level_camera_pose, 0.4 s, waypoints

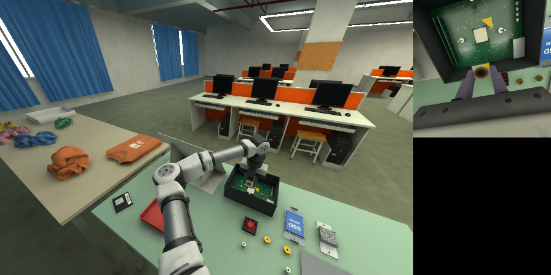R 209 528 465, 0 100 1, 88 0 -47, 33. Base. Camera 670, 0 51 86, 100 0 0
R552632366500600501588500453033 B500500500

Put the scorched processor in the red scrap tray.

R522633345500600500588500453027
